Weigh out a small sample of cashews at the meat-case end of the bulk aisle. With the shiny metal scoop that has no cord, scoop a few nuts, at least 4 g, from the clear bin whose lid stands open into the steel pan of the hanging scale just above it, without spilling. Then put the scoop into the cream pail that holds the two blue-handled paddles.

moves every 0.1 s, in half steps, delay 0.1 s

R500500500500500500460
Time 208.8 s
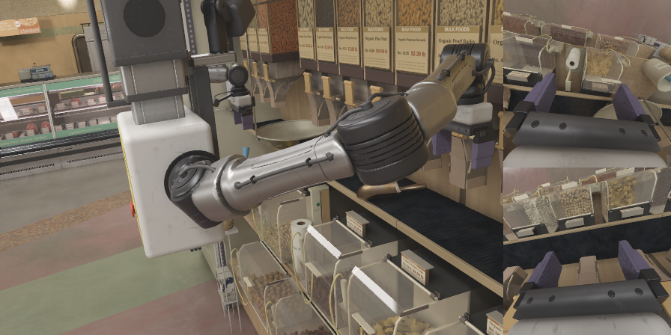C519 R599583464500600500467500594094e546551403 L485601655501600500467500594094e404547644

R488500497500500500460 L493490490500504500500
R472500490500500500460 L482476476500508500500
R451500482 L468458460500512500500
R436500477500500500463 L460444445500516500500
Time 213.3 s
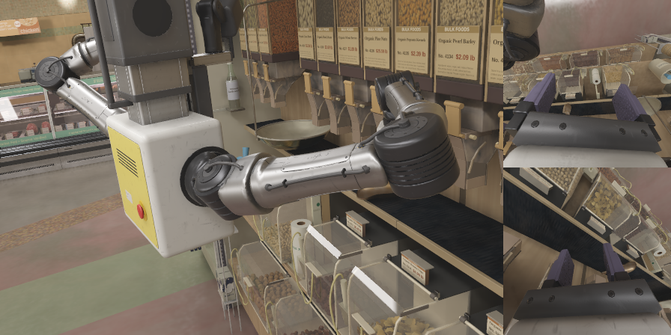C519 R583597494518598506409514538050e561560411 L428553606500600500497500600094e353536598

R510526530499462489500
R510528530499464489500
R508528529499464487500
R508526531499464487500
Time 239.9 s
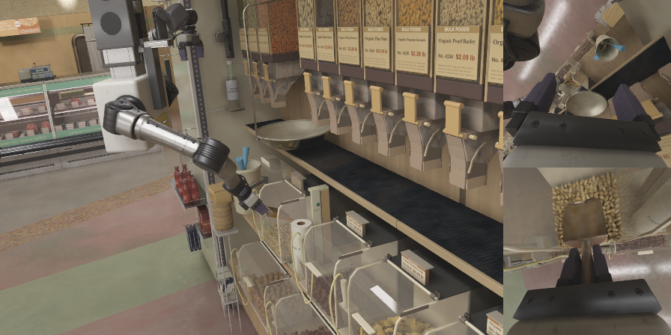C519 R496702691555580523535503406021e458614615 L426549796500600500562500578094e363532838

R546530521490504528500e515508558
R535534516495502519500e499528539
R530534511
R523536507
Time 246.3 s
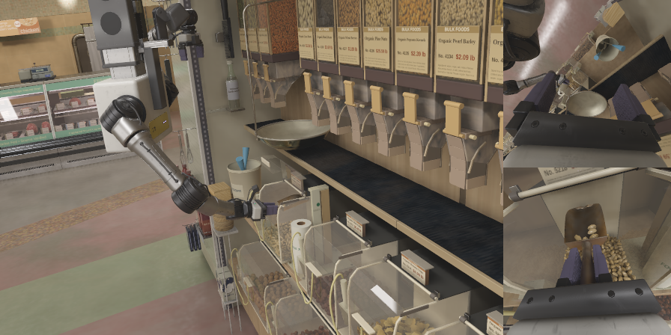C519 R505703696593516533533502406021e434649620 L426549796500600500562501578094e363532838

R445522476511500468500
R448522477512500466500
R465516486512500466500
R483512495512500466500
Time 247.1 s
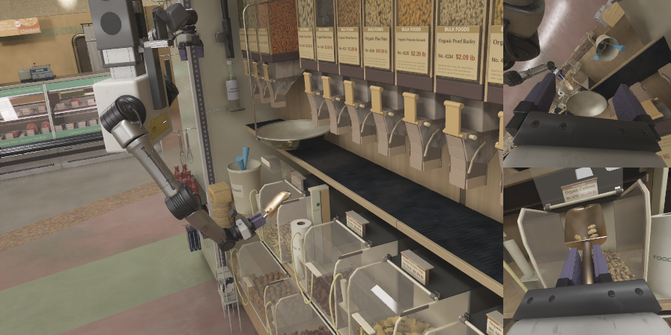C519 R493710691589467532534501406021e424660632 L427549796500600500562500578094e363532838

R502502501503500488500
hold
hold
hold
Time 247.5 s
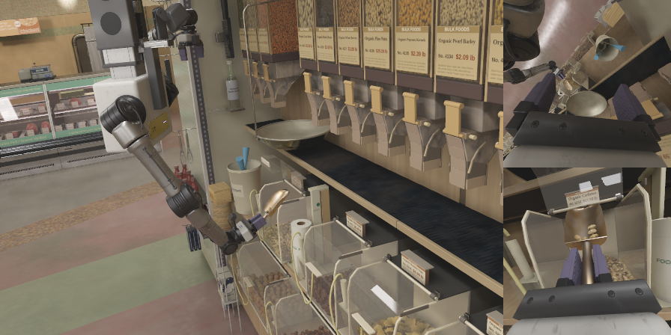C519 R493710691586460531535501406021e423662640 L427549796500600500562500578094e363532838

hold
hold
R490486493498498508500
R477470487493496517500
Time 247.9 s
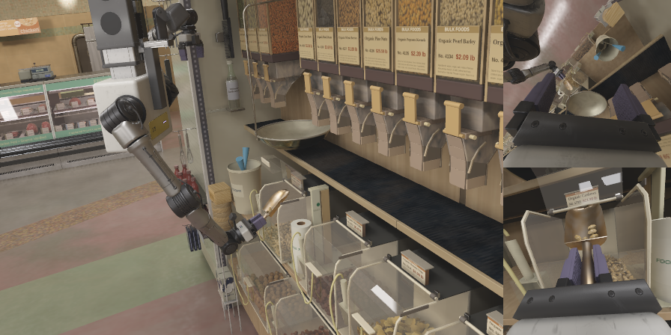C519 R493710691586461531535501406021e423662640 L427549796500600500562500578094e363532838

R465458476489492524500
R459452476488488526500
R459448469487482523500e503444380
R464450459488474520500
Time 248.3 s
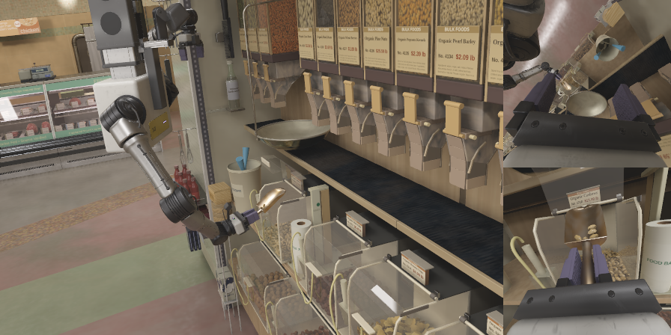C519 R485701687590479539540501409021e423656616 L427549796500600500562501578094e363532838

R471454450489470518500
R471456448489468516500
R473452449490466514500
R475450449490466512500
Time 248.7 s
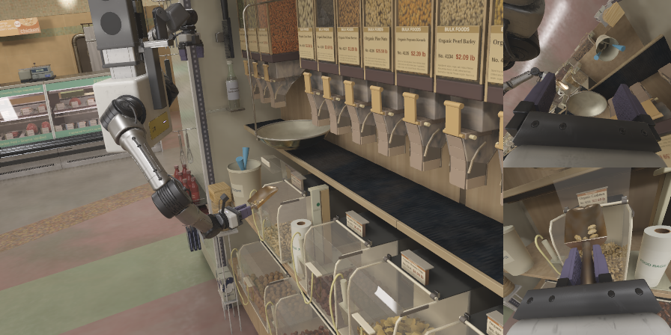C519 R479691676581495559559500419021e424641594 L427549796500600499562501578094e363532838

R475446449491464510500
R477444450493464509500e504404437
R479440448494464507500e501402444
R479438448495462505500e488410449
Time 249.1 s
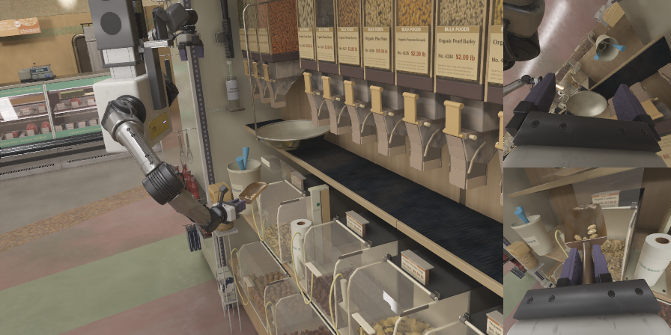C519 R474680666563504578578500437021e424622578 L427549796500600499562501578094e363532838

R483432451495466503500e471420450
R487426457495470503500e468428458
R495418467498478501500e471432465
R501414473499484502500e479432473
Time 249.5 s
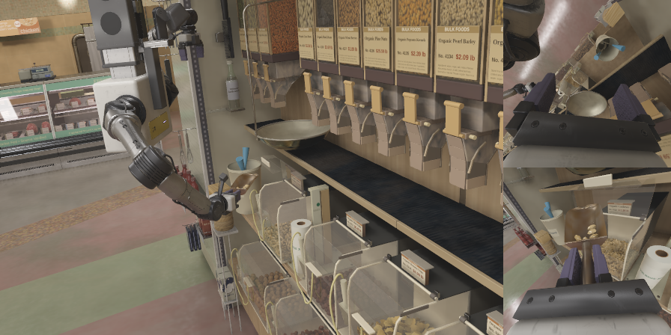C519 R470665656543509590590500457021e419605568 L427549796500600500562501578094e363532838

R507412481500490500500e481434478
R511410484500492500500
R513410491
R518410497500500500500
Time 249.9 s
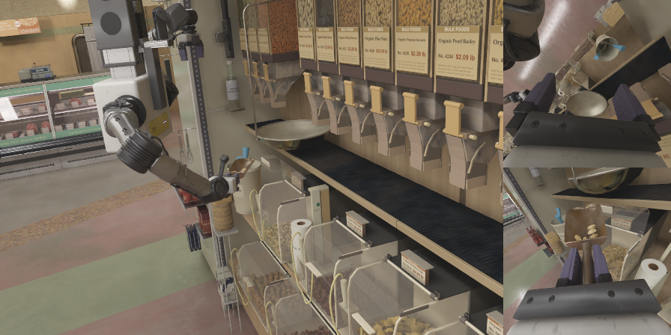C519 R472646652537510593593500463021e415590563 L427549796500600500562501578094e363532838

R523414509498504499500
R529414515498508501500
R533416522498512501500
R533418524498514501500
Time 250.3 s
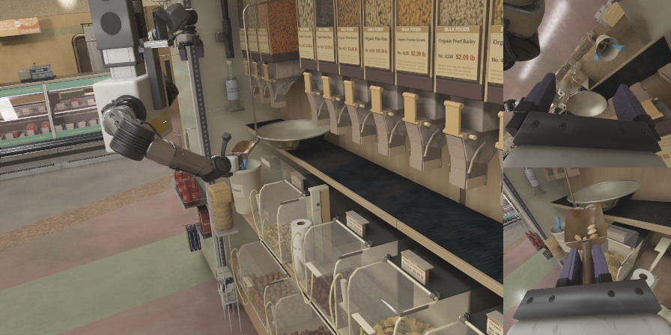C519 R477628654540512591591501460021e411580561 L427549796500600500562500578094e363532838

R529430523498512501500
R524444517498510501500
R514468510
R505486504
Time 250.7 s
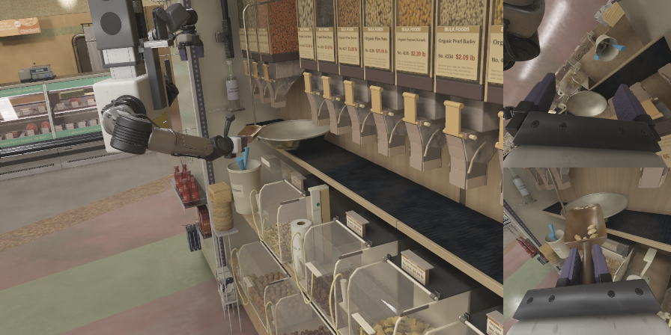C519 R482615659547515587588500452021e411577561 L427549796500600500562500578094e363532838

R500498500
R500500500
hold
hold
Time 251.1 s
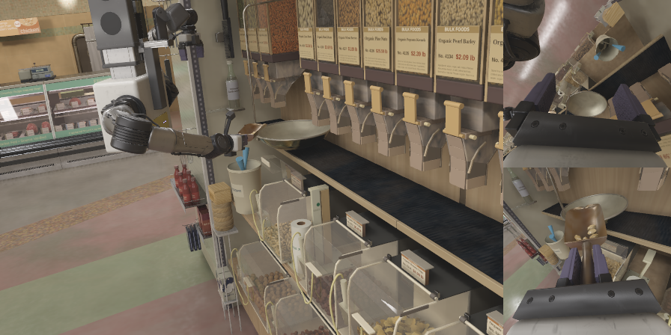C519 R483614659547515587588500452021e411577561 L427549796500600500562500578094e363532838

R511500520498504501500
R521500541495506505500
R526502555491506508500
R524502553491506508500e533584522
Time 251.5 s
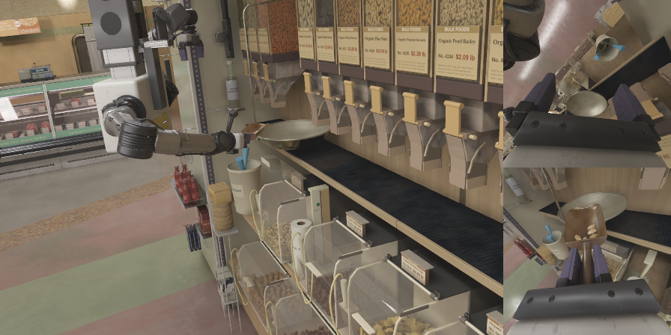C519 R486614665549519585586501450021e414581562 L427549796500600500562500578094e363532838

R524502553492506506500e535588529
R532498561490508505500
R537500573489510509500
R539498582487512511500
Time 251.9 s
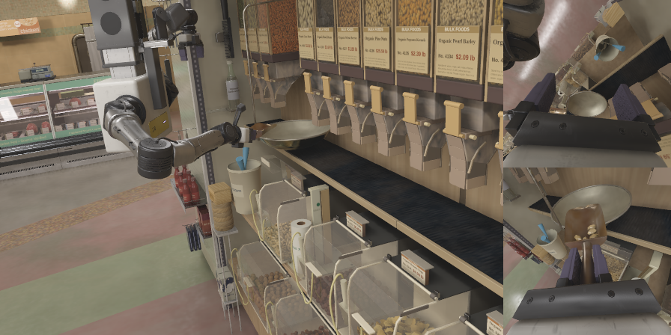C519 R491615677552528581584502445021e423598568 L427549796500600500562500578094e363532838

R539500582487512511500e583530574
R541498581484510512500e586500577
R542496579481508515500
R539490567478504519500
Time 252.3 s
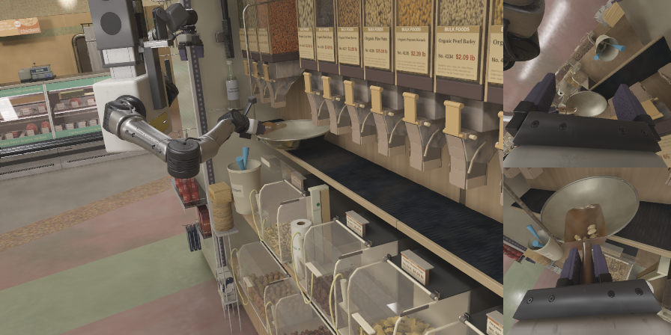C519 R500615694555542572579503438021e441605584 L427549796500600500562500578094e363532838

R537488554474502524500
R535484543472500525500
R534482543472500525500
R532484540472500525500
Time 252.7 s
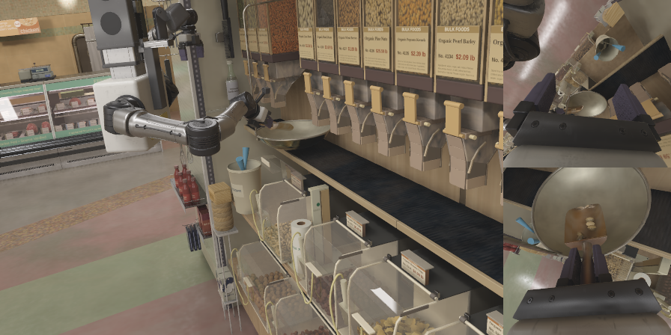C519 R508612706546564561577505437021e456594600 L427549796500600500562500578094e363532838

R532484540474500526500
R532482540474500526500
R532482542474500526500
R529484537480506526500
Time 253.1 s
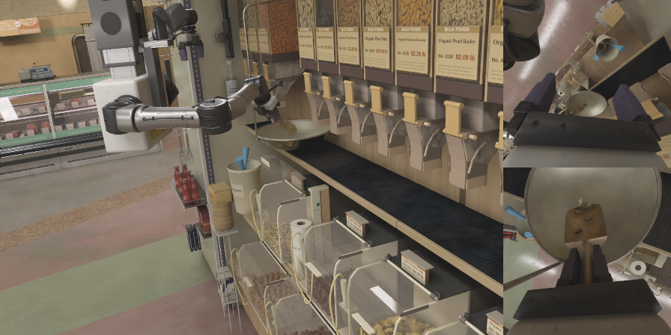C519 R515609715531583546576507436021e465582617 L427549796500600500562500578094e363532838

R524488532488512526500
R517492521497518526500
R510496515505524524500
R509498511510528524500
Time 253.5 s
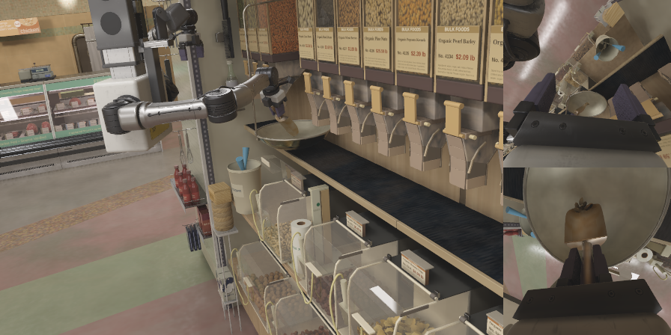C519 R519607721518591538568517428021e469576633 L427549796500600500562500578094e363532838

R509498511510528524500
R509498513510528524500
R507498512512528524500
R505498510512528522500
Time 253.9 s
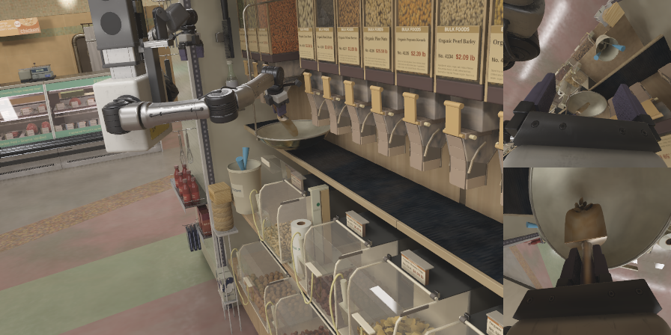C519 R521607723510590542547533418021e470577638 L427549796500600500562500578094e363532838

R504498507512528522500
R503500505513528520500
R501500504515528519500
R499500502515530519500
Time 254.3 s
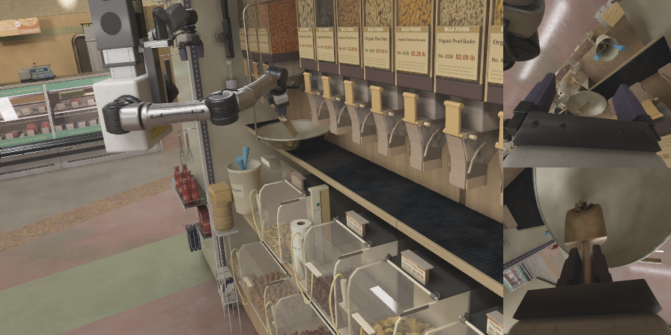C519 R522606725505587548523546414021e470580639 L427549796500600500562500578094e363532838

R499498504515530521500
R499498504515530519500
R499500502515528519500
R500500500515528519500
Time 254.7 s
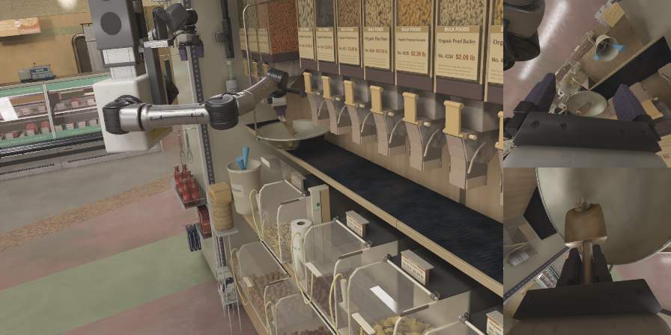C519 R521606725505582557497557418021e470582636 L427549796500600500562500578094e363532838

R499500502515528521500
R501500504515530519500
R501500502515530519500
R501498502515530519500
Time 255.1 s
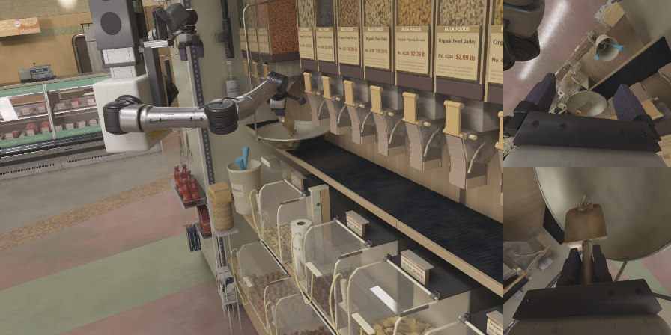C519 R522607726506576564471563428021e469586633 L427549796500600500562500578094e363532838

R499498504515528519500
R499500502515528519500
R501500502515528521500
R502500501513524518500
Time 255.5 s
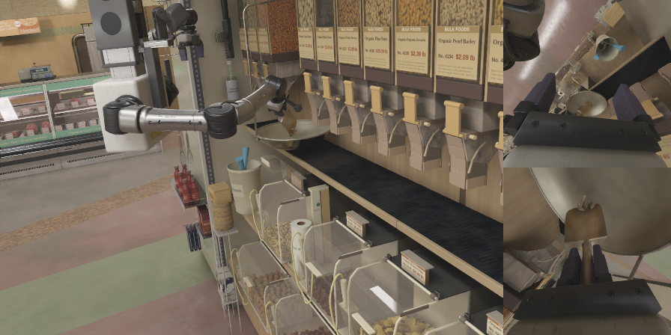C519 R522607726510570571448564444021e468589630 L427549796500600500562501578094e363532838

R501498502511520513500
R500500500507512506500
R500500500
hold
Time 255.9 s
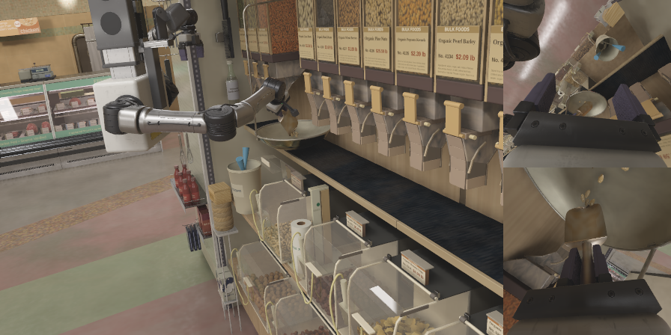C519 R522606727513566574437563455021e468590628 L427549796500600500562500578094e363532838

hold
hold
hold
hold
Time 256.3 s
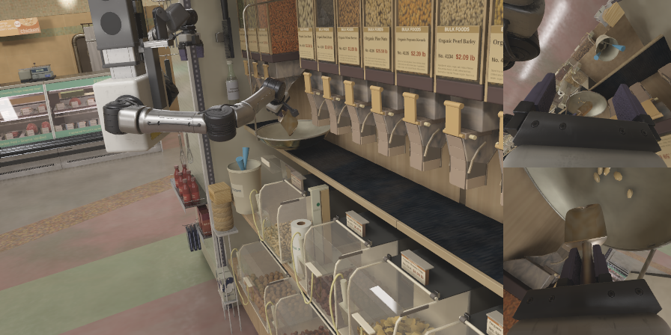C519 R522606727513566574437563455021e468590628 L427549796500600500562500578094e363532838

hold
hold
hold
hold
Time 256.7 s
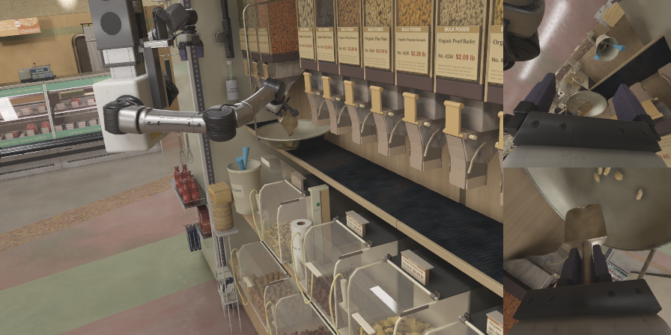C519 R522606727513566574437563455021e468590628 L427549796500600500562500578094e363532838

R491486481499500502500
R482472460497502503500
R476458439495502505500
R468450430494502507500
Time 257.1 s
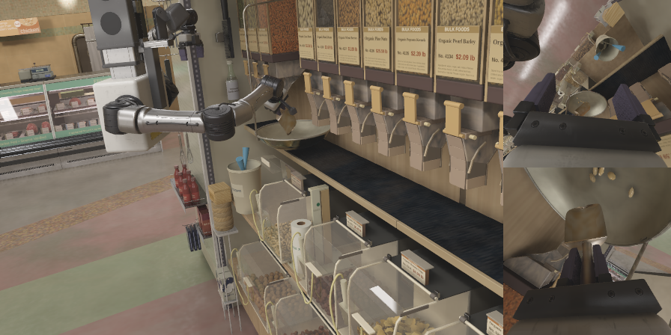C519 R519603721513568573436561454021e467589624 L427549796500600500562501578094e363532838

R463444425493502509500
R461446426489502509500e477452441 Le502500501
R456452437480500511500
R451458453471500513500
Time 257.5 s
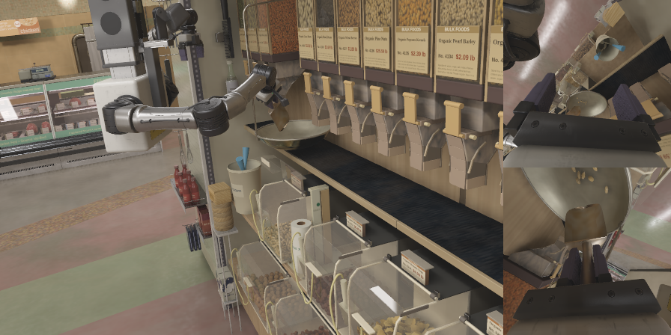C519 R511592706510573567431554451021e463581611 L427549796500600499562501578094e363532838

R453470474467500513500
R457482490465500513500
R457488498463498512500
R458486501464498510500
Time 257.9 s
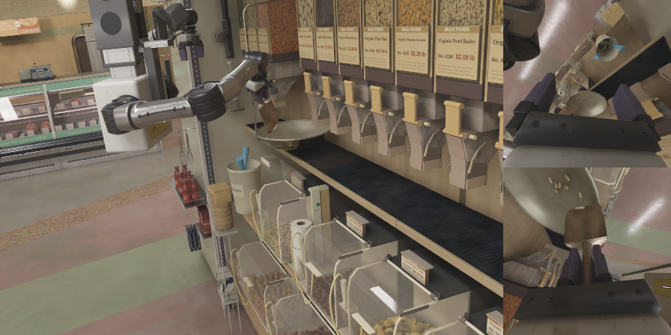C519 R502586701502588548427534440021e461568610 L427549796500600500562500578094e363532838

R459486499466498511500
R457488498465498513500
R448498500466494511500
R436512505470486510500
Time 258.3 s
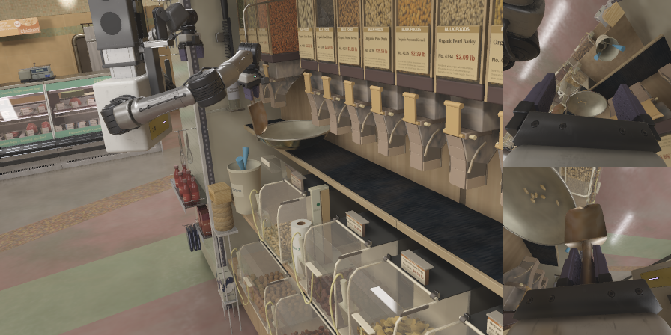C519 R492584701494597523427511433021e462558616 L427549796500600500562500578094e363532838

R425536508479478507500
R420554512490472505500
R418568512497470503500
R420570512501468504500
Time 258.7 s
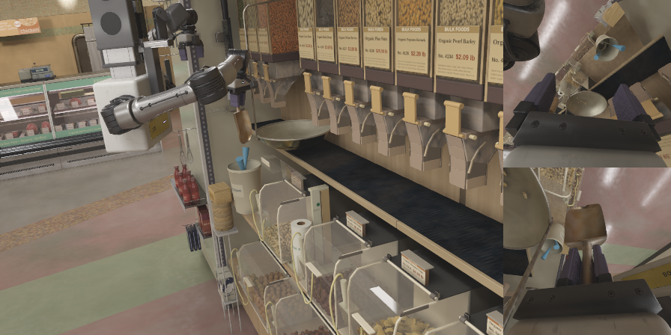C519 R476593702487599509439499421021e463557620 L427549796500600500562501578094e363532838

R420570512501468502500
R421568513501468502500
R432558512501472502500
R450544509501478502500
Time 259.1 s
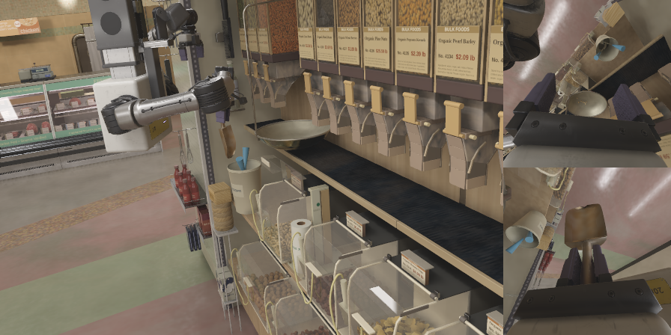C519 R460607705484598506459499409021e465565620 L427549796500600500562501578094e363532838

R472524504
hold
R500500500500500500500
hold
B499501500
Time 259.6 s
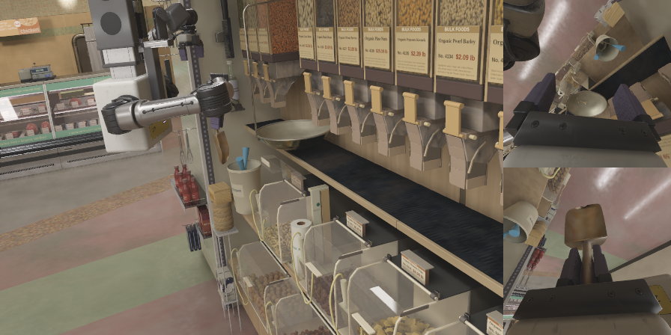C519 R454612706483598505465499406021e466569622 L427549796500600500562500578094e363532838

B497507504
B492517512
B484529520
B479540528
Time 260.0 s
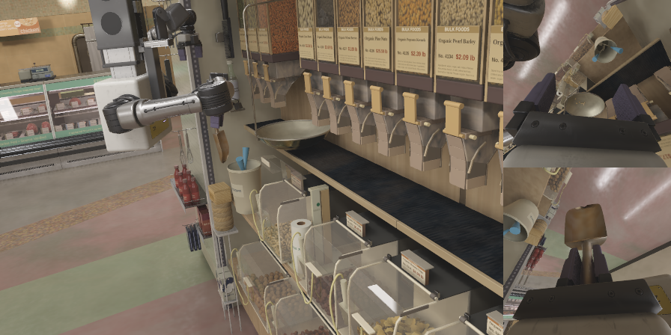C519 R453612712483598505467499406021e466569626 L423549801500600500560501580094e361532841

B476549533
B474555537
B474559539
B477560539
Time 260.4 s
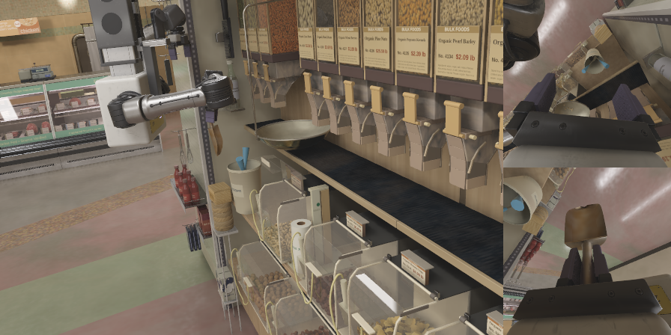C519 R445612742482598503477499403021e466569655 L406549828500600499552501585094e341532860

B480556537
B483550533
B487541527
B492530519
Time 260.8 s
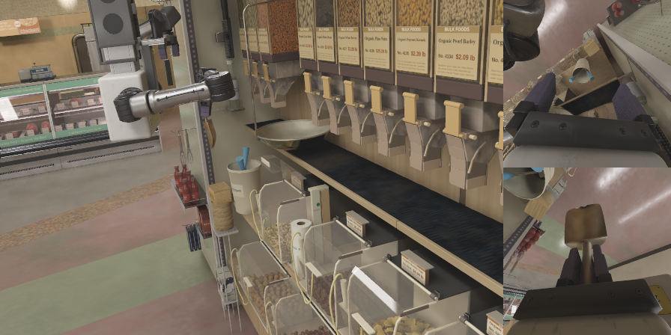C519 R435612774482598501487499401021e465569691 L388549855500600499543501590094e319532880

B496516511
hold
hold
hold
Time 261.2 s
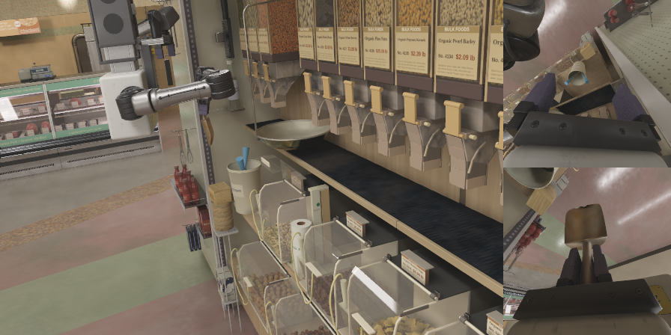C519 R433612782482598501490499401021e465569704 L383549862500600499540501591094e311532887

hold
hold
hold
R516508517
R535518537
